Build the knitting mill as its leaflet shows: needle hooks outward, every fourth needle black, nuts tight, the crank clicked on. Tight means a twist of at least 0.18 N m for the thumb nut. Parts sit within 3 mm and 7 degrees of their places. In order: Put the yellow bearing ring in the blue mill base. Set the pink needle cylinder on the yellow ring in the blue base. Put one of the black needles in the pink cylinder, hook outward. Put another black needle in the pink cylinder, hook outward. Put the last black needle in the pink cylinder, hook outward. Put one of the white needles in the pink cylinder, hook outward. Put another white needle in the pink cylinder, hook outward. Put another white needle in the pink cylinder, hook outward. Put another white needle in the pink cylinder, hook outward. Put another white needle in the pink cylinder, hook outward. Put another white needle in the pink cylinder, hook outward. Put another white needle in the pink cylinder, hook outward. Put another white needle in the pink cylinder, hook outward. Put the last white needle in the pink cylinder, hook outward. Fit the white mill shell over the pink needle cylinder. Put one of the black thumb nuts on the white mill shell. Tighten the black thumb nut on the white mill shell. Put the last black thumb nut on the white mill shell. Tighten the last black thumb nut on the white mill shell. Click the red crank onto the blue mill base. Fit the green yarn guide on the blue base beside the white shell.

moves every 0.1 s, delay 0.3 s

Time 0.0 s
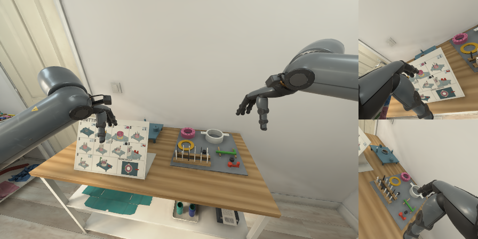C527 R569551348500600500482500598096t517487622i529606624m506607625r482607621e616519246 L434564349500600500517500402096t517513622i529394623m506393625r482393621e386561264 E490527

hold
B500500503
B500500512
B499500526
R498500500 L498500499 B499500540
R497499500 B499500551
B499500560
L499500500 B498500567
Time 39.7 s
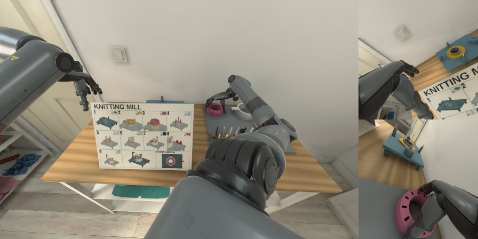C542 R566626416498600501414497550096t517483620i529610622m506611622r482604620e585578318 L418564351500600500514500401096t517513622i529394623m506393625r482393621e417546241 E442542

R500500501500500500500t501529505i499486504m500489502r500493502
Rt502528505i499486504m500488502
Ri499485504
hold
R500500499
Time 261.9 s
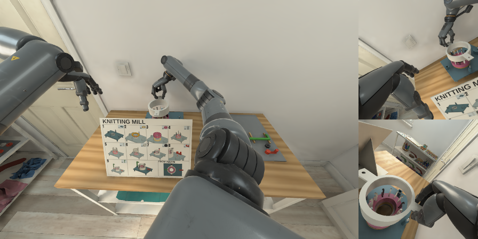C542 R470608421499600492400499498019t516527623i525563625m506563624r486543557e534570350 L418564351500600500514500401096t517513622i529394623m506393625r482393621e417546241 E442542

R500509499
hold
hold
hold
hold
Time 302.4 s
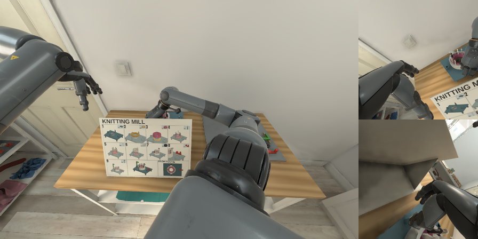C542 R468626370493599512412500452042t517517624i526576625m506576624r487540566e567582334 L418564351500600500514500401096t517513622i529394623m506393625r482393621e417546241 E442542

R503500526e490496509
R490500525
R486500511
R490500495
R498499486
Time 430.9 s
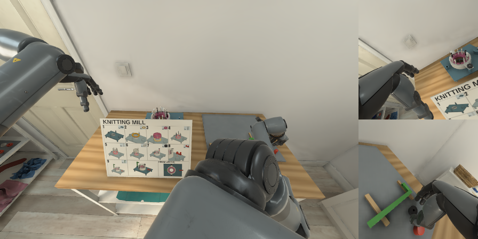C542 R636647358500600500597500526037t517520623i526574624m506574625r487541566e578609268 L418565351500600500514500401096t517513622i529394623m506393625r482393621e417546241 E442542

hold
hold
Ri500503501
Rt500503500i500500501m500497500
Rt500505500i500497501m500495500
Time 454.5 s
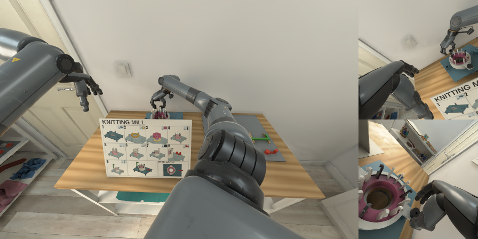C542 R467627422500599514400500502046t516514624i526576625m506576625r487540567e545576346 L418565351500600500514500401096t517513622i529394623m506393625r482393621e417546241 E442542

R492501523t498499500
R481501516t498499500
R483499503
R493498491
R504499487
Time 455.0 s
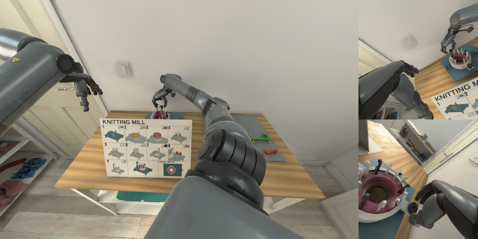C542 R467627428500599514400499502041t518518624i526576625m506576625r487540567e534576348 L418565351500600500514500401096t517513622i529394623m506393625r482393621e417546241 E442542

R509499486t503501500
R506499484t506501500
R502499482t507503500
R504499485e518496497
R508499492t505506499
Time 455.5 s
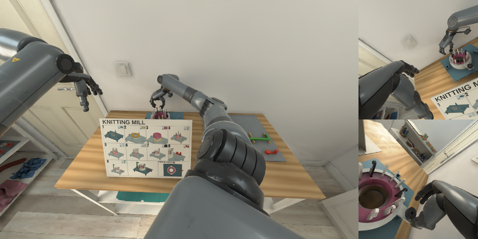C542 R466627425500599514400500502044t513515624i526576625m506576625r487540567e541577346 L418565351500600500514500401096t517513622i529394623m506393625r482393621e417546240 E442542

R509500508t501503499
R505501522t499500500
R492500524t497499500
R481500518
R484499509
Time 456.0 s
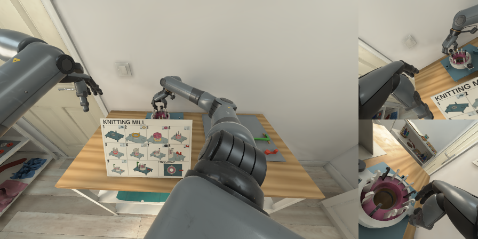C542 R469627424500599514400500503040t519519623i526576625m506576625r487540567e542576347 L418565351500600500514500401096t517513622i529394623m506393625r482393621e417546241 E442542

R494499502
hold
hold
hold
hold
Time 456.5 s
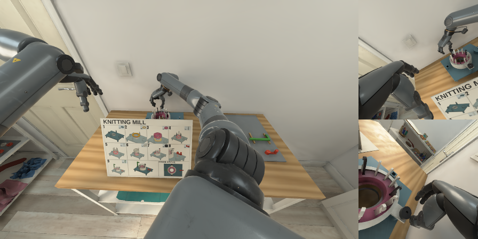C542 R464627430500599514400500502041t517518623i526576625m506576625r487540567e532576349 L418565351500600500514500401096t517513622i529394623m506393625r482393621e418546241 E442542

hold
hold
hold
R500500493
R500501487
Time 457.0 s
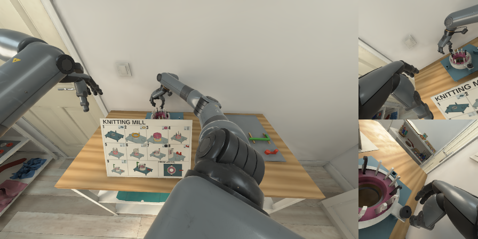C542 R464627430500599514400500503041t517518623i526576625m506576625r487540567e532576349 L418565351500600500514500401096t517513622i529394623m506393625r482393621e417546241 E442542

R504501487
R508501487499500500500t503500501
R505500484t506501501
R501500482 L500499498
R504500486t506504500
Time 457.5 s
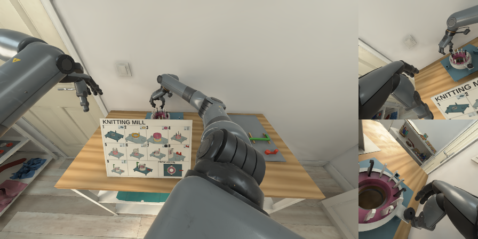C542 R466628426500599514400500502043t512516623i526576625m506576625r487540567e539576347 L418565351500600500514500401096t517513622i529394623m506393625r482393621e417546241 E442542

R509499494t504505500
R509500509t500502500
R504500522t498500500
R491500523
R481501517
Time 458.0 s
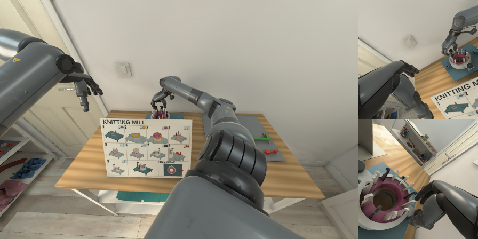C542 R470628422500599514400500503041t519518624i526576625m506576625r487540567e545576346 L418565351500600500514500401096t517513622i529394623m506393625r482393621e417546241 E442542

R483500503
R493499491
R504499487
R509499486
R505498484t506502500
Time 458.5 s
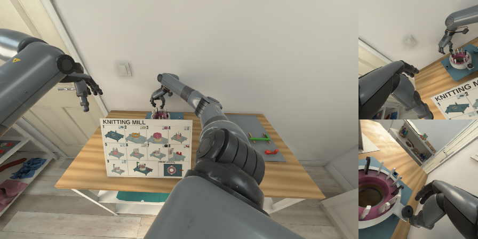C542 R465628428501599514400500502043t514516624i526576625m506576625r487540567e535577348 L418565351500600500514500401096t517513622i529394623m506393625r482393621e418546241 E442542

R501498483t506503500e521497495
R504499485t506504500
R509499492t504506500
R509500508t501503500
R505500522t498500500
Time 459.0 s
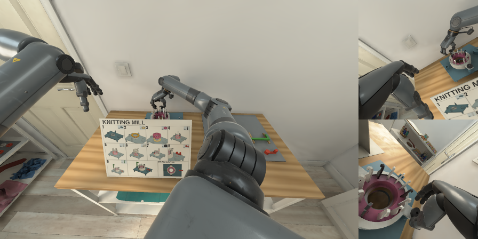C542 R468628421500599514400500502043t518516624i526576625m506576625r487540567e545576346 L418565351500600500514500401096t517513622i529394623m506393625r482393621e417546241 E442542

R492501524
R481501517
R482499503t499499500
R493499491
R504499487
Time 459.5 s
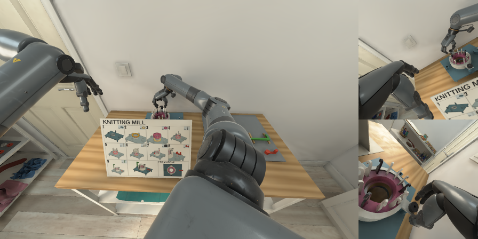C542 R467628428500599513400500502041t518519624i526576625m506576625r487540567e534576348 L418565351500600500514500401096t517513622i529394623m506393625r482393621e417546241 E442542

R509499486
R505499484t505502500
R501499483t506503500
R504499485t506504500
R509499492
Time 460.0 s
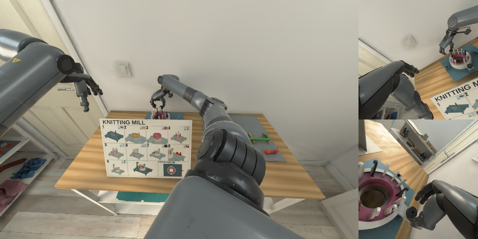C542 R466628425500599514400500502044t513515624i526576625m506576625r487540567e541577347 L418565351500600500514500401096t517513622i529394623m506393625r482393621e417546241 E442542

R510500508t501503500
R505500522t498500500
R491500524
R480501517
R483500503t499499500
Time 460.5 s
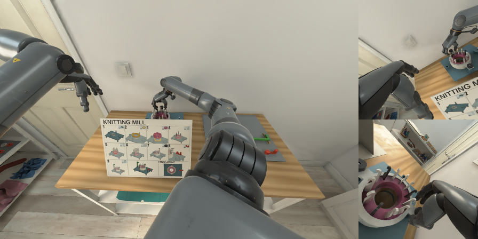C542 R470628424500599514400500503041t519519624i526576625m506576625r487540567e542576347 L418565351500600500514500401096t517513622i529394623m506393625r482393621e417546241 E442542

R493499490
R504498487
R509499486t504501500
R506498484t506503500e523497497
R501498483t506503500
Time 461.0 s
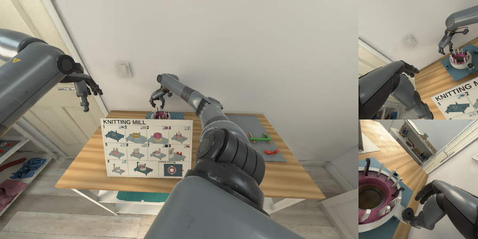C542 R465628427501599514400500502044t512516623i526576625m506576625r487540567e537577348 L418565351500600500514500401096t517513622i529394623m506393625r482393621e417546241 E442542

R504499486t506504500
R509500492t504505500
R510500508t501503500
R505500522t498500500
R491500524
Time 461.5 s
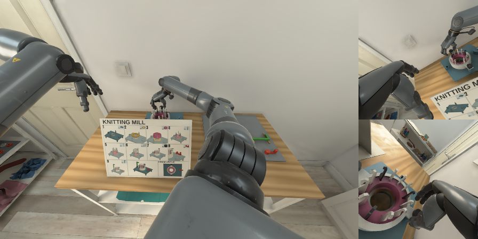C542 R468628421500599514400500502042t519517624i526576625m506576625r487540567e547576346 L418565351500600500514500401096t517513622i529394623m506393625r482393621e417546241 E442542

R480501517t498499500
R483500503
R493499491
R504498487
R509499486
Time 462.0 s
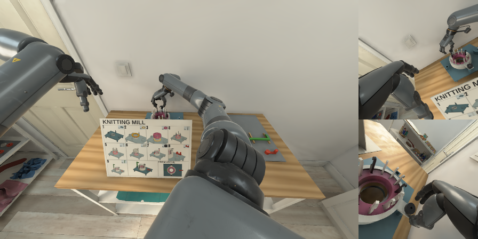C542 R465628429500599513400500502041t517518624i526576625m506576625r487540567e533576348 L418565351500600500514500401096t517513622i529394623m506393625r482393621e417546241 E442542

R505498484t505502500
R501498482t506503500
R504499485t506504500
R509499493
R510500509t501502500
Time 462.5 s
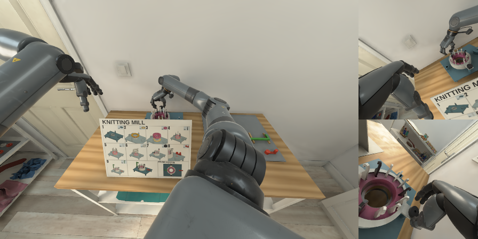C542 R467628423500599514400500502045t514514624i526576625m506576625r487540567e543576346 L418565351500600500514500401096t517513622i529394623m506393625r482393621e417546241 E442542

R505500522t498500500
R491501523
R480501516t498499500
R483499503
R493498491
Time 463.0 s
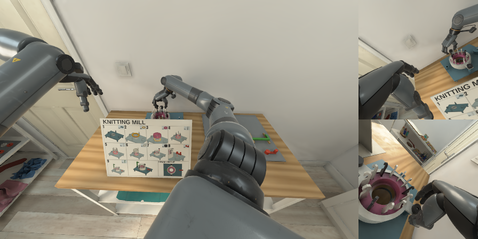C542 R468628427500599513400500502041t518518624i526576625m506576625r487540567e538576348 L418565351500600500514500401096t517513622i529394623m506393625r482393621e417546241 E442542

R504499487
R509499486t504502500
R505498484t506503500
R501499483t506503500
R504499486t505504500e519496496
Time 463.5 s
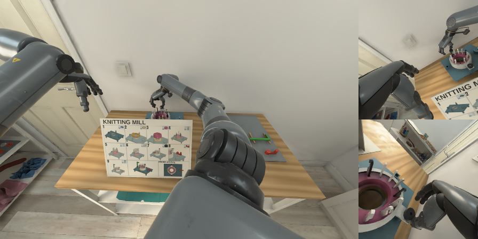C542 R466628426500599514400500502044t512515623i526576625m506576625r487540567e539577347 L418565351500600500514500401096t517513622i529394623m506393625r482393621e417546240 E442542

R509499493t504505500
R510500508t501503500
R505501521t498500500
R491501523
R480500518
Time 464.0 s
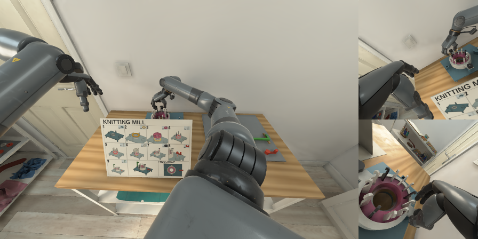C542 R469628421500599514400500502041t519518624i526576625m506576625r487540567e546576347 L418565351500600500514500401096t517513622i529394623m506393625r482393621e417546241 E442542

R484499510
hold
hold
hold
hold
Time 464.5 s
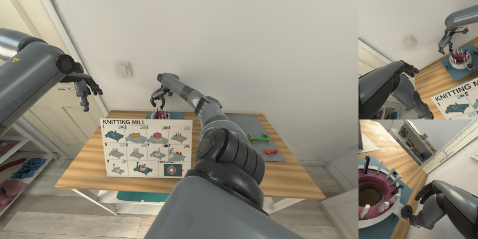C542 R465628430500599513400500502041t517518624i526576625m506576625r487540567e532575349 L418565351500600500514500401096t517513622i529394623m506393625r482393621e418546241 E442542

hold
hold
hold
hold
R499499493
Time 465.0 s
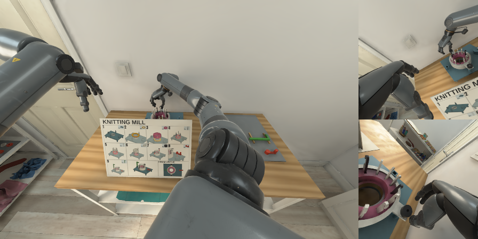C542 R465628430500599514400500502041t517518624i526576625m506576625r487540567e532576349 L418565351500600500514500401096t517513622i529394623m506393625r482393621e417546241 E442542

R498499488
R503499487
R507499486500501500500t503500500
R505499484t505501500
R502499482t506502500
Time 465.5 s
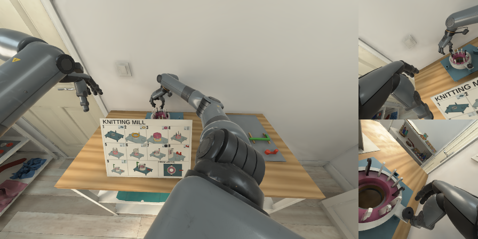C542 R465628427501599514400500502043t513517623i526576625m506576625r487540567e537576348 L418565351500600500514500401096t517513622i529394623m506393625r482393621e417546241 E442542

R504499486t506504500
R508499493t504505500
R509500509t500502500
R505500522t498500500
R492500524
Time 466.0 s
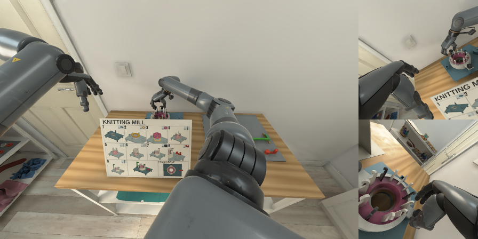C542 R468628421501599514400500503042t519517624i526576625m506576625r487540567e547576346 L418565351500600500514500401096t517513622i529394623m506393625r482393621e417546241 E442542

R480501517
R482499503
R493499491
R504499487
R508499486
